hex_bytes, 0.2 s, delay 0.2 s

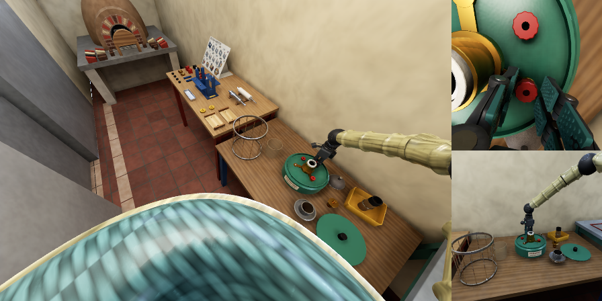R 578 806 525, 0 100 0, 71 0 70, 33. Base. Camera 1624, 0 79 61, 100 0 0

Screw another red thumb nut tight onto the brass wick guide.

8008217FA7F1800306B59800800800
